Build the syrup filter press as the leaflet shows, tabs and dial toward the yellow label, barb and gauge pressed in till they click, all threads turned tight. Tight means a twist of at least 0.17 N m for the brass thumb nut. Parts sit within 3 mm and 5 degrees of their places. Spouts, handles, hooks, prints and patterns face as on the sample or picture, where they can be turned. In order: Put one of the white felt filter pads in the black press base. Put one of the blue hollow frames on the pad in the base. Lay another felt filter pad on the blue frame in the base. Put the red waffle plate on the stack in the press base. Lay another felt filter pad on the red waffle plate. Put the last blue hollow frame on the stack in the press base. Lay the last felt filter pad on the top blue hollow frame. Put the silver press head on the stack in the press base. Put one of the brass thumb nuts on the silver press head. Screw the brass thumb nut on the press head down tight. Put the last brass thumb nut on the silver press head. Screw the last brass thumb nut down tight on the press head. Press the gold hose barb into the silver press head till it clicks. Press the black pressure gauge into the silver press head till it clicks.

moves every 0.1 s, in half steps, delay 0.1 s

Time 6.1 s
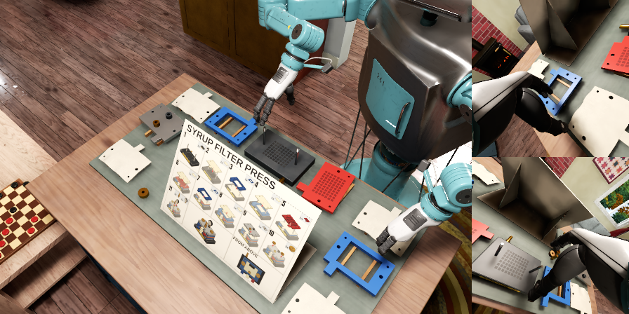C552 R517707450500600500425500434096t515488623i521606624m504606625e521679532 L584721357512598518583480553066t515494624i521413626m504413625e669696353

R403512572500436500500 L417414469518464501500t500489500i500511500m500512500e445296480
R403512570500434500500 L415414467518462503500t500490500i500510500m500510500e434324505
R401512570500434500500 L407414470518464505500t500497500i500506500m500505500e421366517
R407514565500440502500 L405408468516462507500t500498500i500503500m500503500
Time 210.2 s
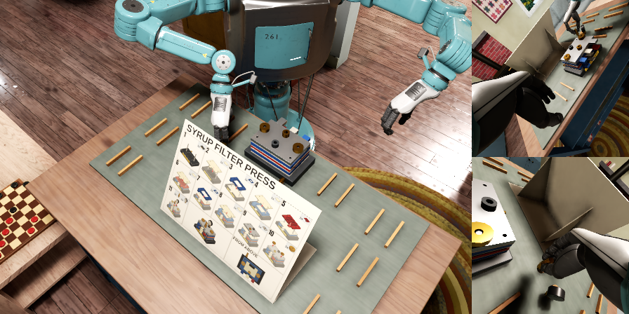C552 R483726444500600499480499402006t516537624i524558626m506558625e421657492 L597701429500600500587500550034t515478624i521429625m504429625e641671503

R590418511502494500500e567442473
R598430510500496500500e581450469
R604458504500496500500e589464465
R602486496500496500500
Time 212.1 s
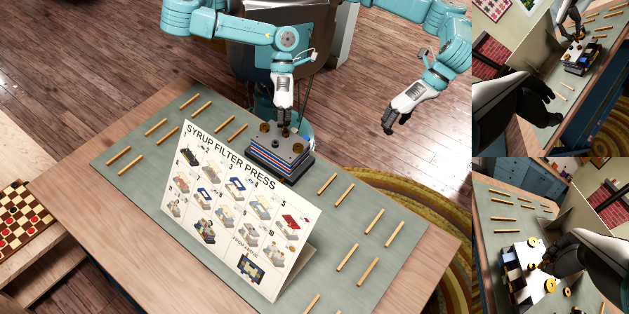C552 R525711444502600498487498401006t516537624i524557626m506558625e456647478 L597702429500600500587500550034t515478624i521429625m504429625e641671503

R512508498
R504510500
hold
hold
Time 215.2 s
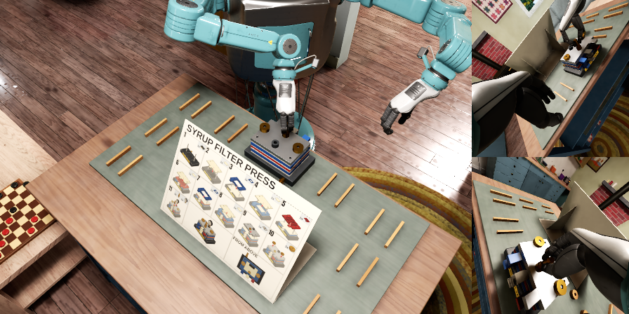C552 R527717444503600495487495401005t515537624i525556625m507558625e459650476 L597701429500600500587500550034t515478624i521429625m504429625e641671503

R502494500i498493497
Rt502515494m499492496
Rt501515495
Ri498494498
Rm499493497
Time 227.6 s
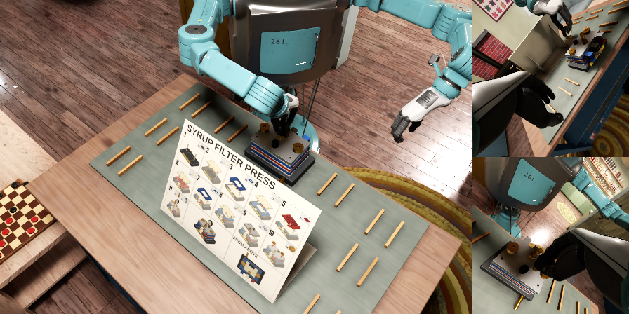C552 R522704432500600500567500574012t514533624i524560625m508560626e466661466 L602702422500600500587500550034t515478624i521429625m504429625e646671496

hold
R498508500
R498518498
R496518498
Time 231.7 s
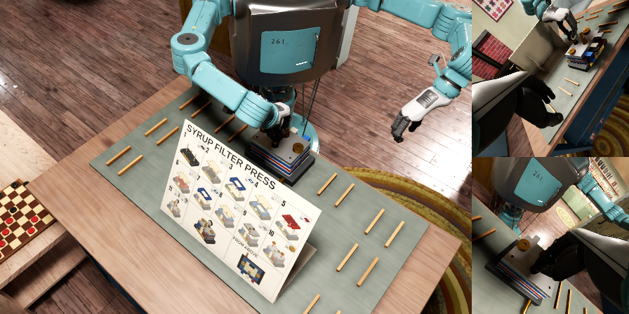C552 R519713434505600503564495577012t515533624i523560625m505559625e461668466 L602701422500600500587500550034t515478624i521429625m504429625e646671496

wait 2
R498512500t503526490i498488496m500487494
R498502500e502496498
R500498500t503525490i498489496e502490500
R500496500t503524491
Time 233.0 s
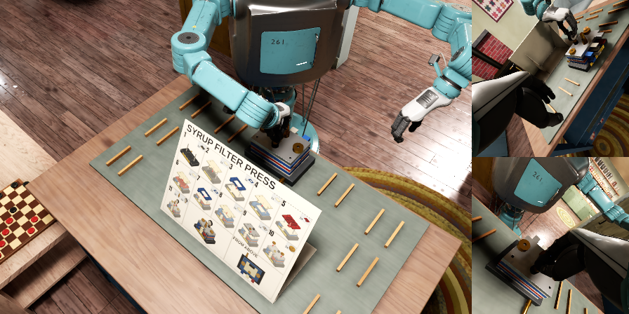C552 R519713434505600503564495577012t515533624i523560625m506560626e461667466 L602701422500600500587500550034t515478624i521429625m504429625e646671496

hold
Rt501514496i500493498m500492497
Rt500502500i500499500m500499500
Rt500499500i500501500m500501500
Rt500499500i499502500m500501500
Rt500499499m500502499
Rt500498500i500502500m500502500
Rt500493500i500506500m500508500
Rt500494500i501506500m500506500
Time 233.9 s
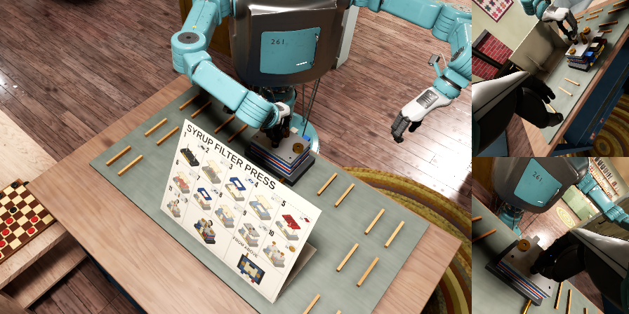C552 R519713434505600503564495577018t515530624i523563626m506563626e461667466 L602701422500600500587500550034t515478624i521429625m504429625e646671496

Rt500496500i501504500
hold
hold
hold
R500480500
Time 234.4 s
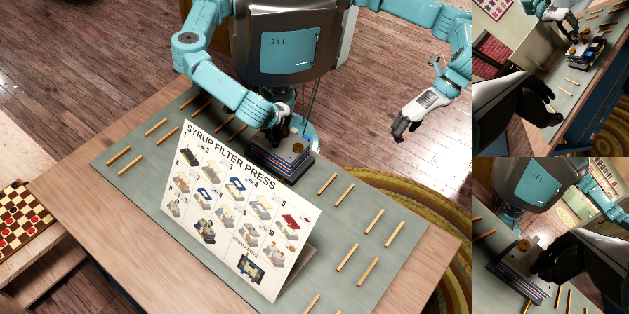C552 R519713434505600503564495577029t515524624i524569626m506569626e461667466 L602701422500600500587500550034t515478624i521429625m504429625e646671496

R500462500t501498500i500502500m501502500
R498456502500502500500t501493500i500508500m501508500
R496466504500504500500t500487500i500513500m500513500
R490474510500514500500t500485500i500515500m500516500
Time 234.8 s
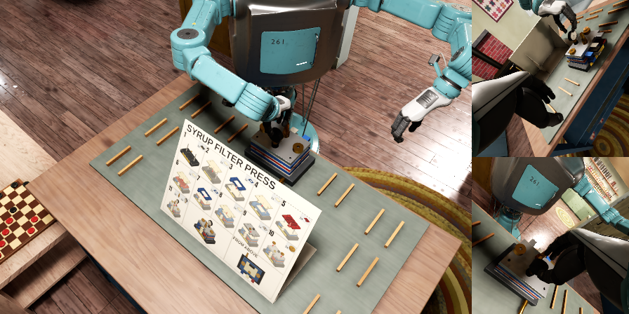C552 R518706434505600503565495576038t515520624i524574626m507574626e461665466 L602701422500600500587500550034t515478624i521429625m504429625e646671496

R483480519500528502500
R471486535500544502500e405482534
R462490549500556502500t500497500e384478552
R452494558500564502500i500501500
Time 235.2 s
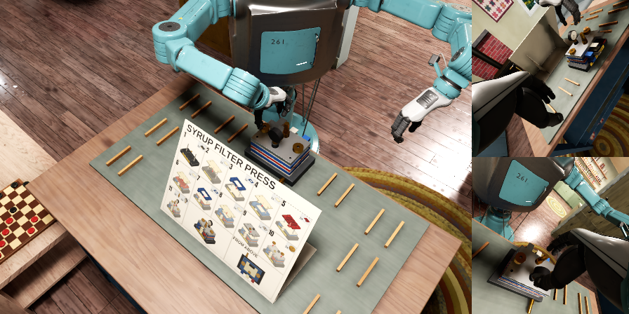C552 R514702439504600501581496559064t515508624i524586626m507587626e449662470 L602702422500600500587500550034t515478624i521429625m504429625e646671496

R446498562500568502500
R442500564500568502500
R441502566502568500500
R442504564502568502500
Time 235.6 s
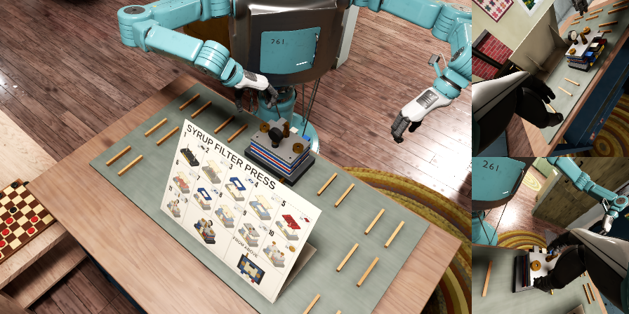C552 R502702451502600499599498514066t515506624i524587626m507587626e424659486 L602702422500600500587500550034t515478624i521429625m504429625e646671496

R444506560502568502500
R448506554502564502500
R452504548502558500500
R460502541502548500500
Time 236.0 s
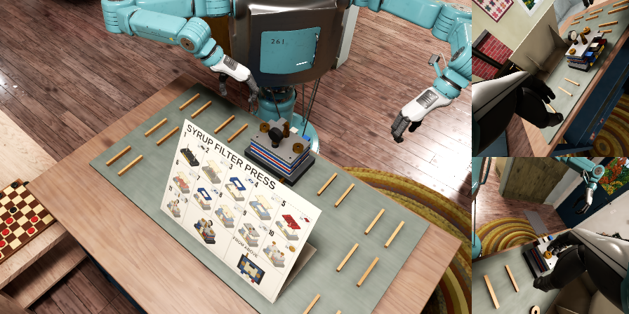C552 R491703463501600499595499467066t515506624i524587626m507587626e408662506 L602701422500600500587500550034t515478624i521429625m504429625e646671496

R467502531504538500500
R477502521504526502500
R485502513502516502500
R492502508
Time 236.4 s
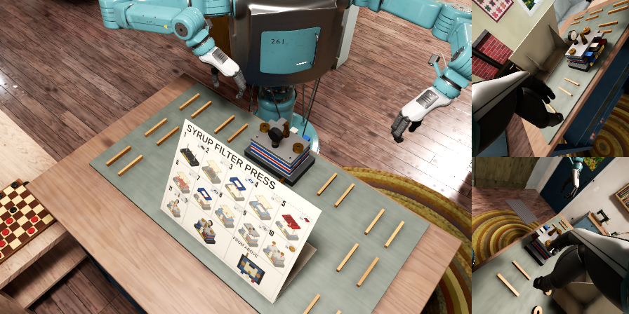C552 R485703469500600500584500445066t515506624i524587626m507587626e403667517 L602701422500600500587500550034t515478624i521429625m504429625e646671496

hold
R500500500
hold
hold
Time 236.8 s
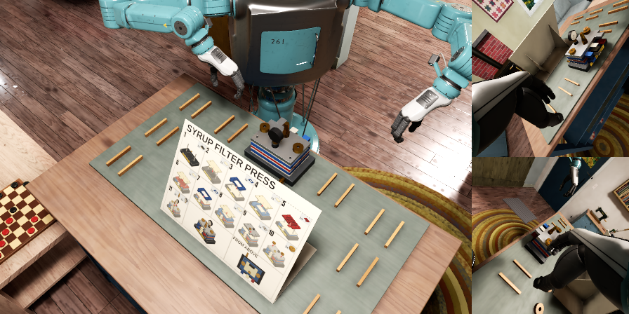C552 R484703470500600500583500444066t515506624i524587626m507587626e403668519 L602701422500600500587500550034t515478624i521429625m504429625e646671496

hold
hold
hold
hold
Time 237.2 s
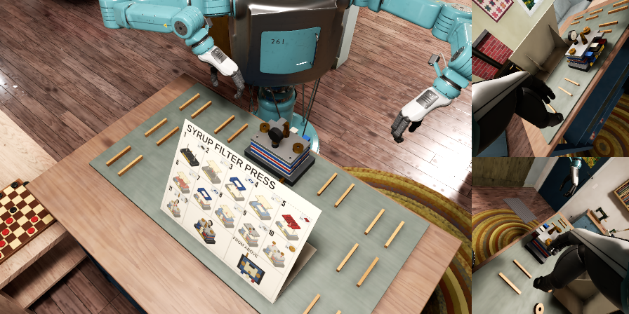C552 R484703470500600500583500444066t515506624i524587626m507587626e403668519 L602701422500600500587500550034t515478624i521429625m504429625e646671496

hold
hold
hold
hold
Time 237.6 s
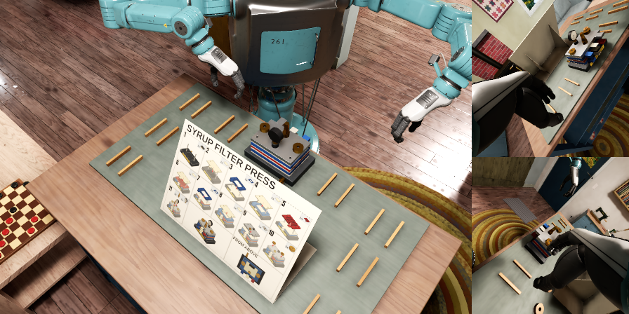C552 R484703470500600500583500444066t515506624i524587626m507587626e403668519 L602701422500600500587500550034t515478624i521429625m504429625e646671496

done
